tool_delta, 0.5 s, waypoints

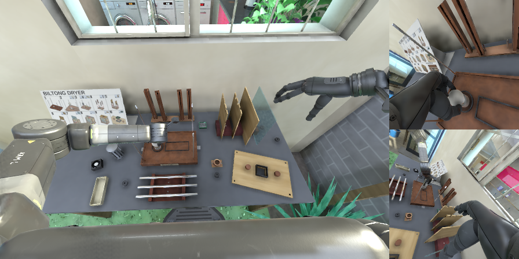R 331 337 331, -17 98 12, -82 -21 53, 96, tips 15 -12 123, 21 106 124, 4 106 125, -13 107 122, -28 104 102. L -204 628 377, 0 100 0, 73 0 -68, 22, tips 13 -22 124, 16 -73 125, 6 -45 70, -10 -42 62, -22 -41 56. Base. Head -2 54. Camera 712, 0 81 59, 100 0 0

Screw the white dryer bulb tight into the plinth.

R500500500500499500500t500500500r500500500 L500500501500500500480t492478497i510523495m500500500r500500500l501500499 B500500500 E496497
